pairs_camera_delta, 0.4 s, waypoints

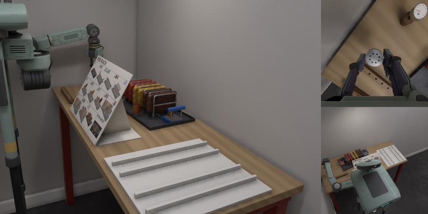R -389 -218 1770, 0 89 45, 94 16 -31, 43. Base. Camera 505, 5 -94 -34

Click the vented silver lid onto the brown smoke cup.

position x=+49 y=+39 z=-141 rotation rx=-1.0 ry=+11.4 rz=+4.3 grip=-9
